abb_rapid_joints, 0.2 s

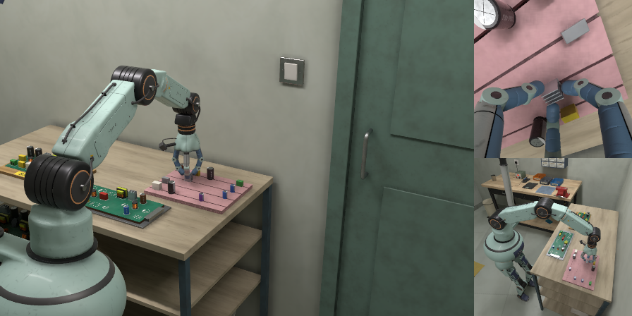R joints -7 57 58 -1 59 -22, 645 76 45, -1 0 -100, 87 49 -1, 27, tips 0 -21 146, 18 10 146, -19 11 147. Torso joints 307. Base. Camera -924 -955 918, 81 43 -40, 47 -88 1
MoveAbsJ [-6.7,57.2,58.5,-1.0,59.4,-22.1], vmax, fine, tool0;
g_MoveTo 26.8;
Set_thumb [0.0,-21.1,146.2];
Set_index [18.5,10.5,146.4];
Set_middle [-19.0,10.9,146.6];
Set_torso [306.6];
Set_base [0.0,0.0,0.0];

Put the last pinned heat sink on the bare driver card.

MoveAbsJ [-6.7,57.4,58.5,-1.0,59.1,-22.1], vmax, fine, tool0;
g_MoveTo 26.7;
Set_thumb [0.0,-21.2,146.2];
Set_index [18.6,10.5,146.3];
Set_middle [-19.1,11.0,146.5];
